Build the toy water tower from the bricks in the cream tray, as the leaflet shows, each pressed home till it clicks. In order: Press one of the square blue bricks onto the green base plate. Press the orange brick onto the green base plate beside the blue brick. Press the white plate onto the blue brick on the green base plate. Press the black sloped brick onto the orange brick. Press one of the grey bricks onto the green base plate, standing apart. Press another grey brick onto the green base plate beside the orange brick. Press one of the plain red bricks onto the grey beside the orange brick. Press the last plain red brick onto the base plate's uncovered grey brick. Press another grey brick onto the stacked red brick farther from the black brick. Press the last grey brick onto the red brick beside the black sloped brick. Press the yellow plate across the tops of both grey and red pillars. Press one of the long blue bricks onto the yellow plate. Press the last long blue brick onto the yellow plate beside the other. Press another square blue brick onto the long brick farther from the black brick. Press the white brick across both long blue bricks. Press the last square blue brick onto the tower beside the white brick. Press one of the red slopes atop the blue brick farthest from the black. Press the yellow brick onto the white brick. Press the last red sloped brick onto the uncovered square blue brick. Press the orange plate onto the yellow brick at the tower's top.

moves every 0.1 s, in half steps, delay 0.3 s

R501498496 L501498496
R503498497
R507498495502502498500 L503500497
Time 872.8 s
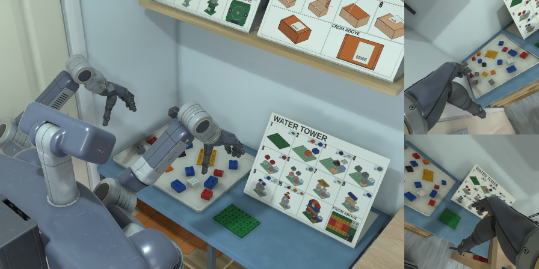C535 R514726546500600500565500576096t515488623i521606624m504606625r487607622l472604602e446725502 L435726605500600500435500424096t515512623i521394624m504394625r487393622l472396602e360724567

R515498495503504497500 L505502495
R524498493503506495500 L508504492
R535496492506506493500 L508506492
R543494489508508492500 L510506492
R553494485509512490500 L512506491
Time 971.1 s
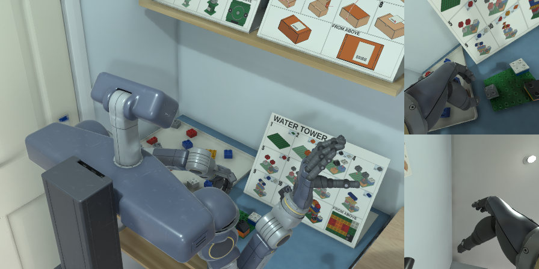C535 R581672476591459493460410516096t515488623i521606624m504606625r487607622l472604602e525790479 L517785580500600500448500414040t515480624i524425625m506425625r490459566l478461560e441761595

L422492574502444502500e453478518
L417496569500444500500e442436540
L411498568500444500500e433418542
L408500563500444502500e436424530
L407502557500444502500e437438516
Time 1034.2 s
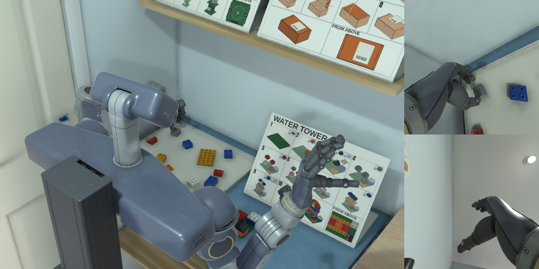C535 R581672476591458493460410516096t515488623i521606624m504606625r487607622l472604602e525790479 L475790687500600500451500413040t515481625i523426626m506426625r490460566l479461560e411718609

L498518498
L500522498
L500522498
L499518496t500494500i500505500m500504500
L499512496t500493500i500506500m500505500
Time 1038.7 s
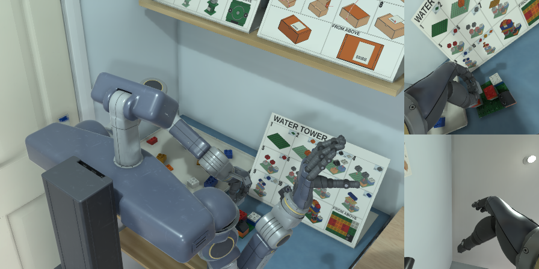C535 R581672476591459493460410516096t515488623i521606624m504606625r487607622l472604602e525790479 L532780565500600500437500423025t515473624i523433626m506433625r490458556l478458551e462706600

L501514496
L498508498
hold
hold
hold
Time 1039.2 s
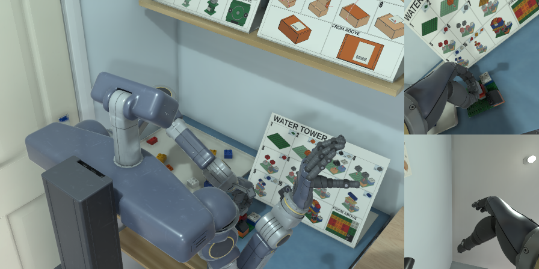C535 R581672476591459493460410516096t515488623i521606624m504606625r487607622l472604602e525790479 L534785561500600500437500423025t515473624i523433626m506433625r490458556l478458551e469710597

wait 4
L498500502
Lt503464485r500499500
hold
hold
L496500499500504500500
L496504499500506500500
L496506499500504500500
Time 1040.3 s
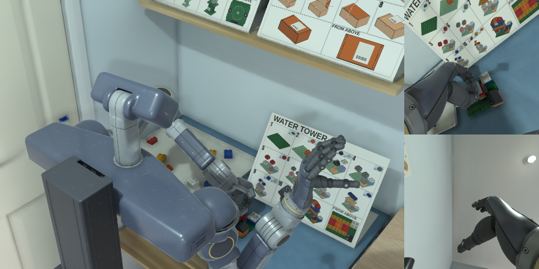C535 R581672476591459493460410516096t515488623i521606624m504606625r487607622l472604602e525790479 L534786561500600500437500423025t515473624i523433626m506432625r490457556l478458550e469711597

L496508499
hold
L496502501
L496504499
L497504497
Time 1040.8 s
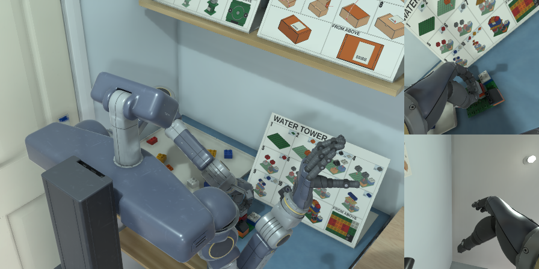C535 R581672476591459493460410516096t515488623i521606624m504606625r487607622l472604602e525790479 L534787561500600500434500425025t515473624i523433625m506432625r490457556l478458550e468711598

L499502496
L501504496
L500504500
L499502504
L498512502e502500498
L496522499
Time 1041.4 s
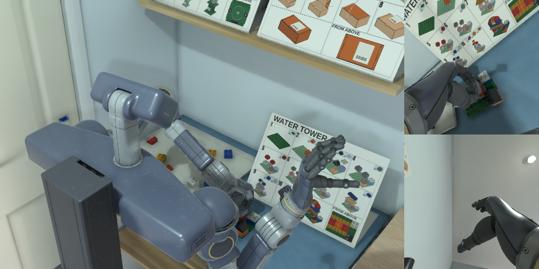C535 R581672476591459493460410516096t515488623i521606624m504606625r487607622l472604602e525790479 L534787561500600500434500425025t515473624i523433625m506433625r490457556l478458550e468712598

hold
L496516499
L496516499
hold
hold
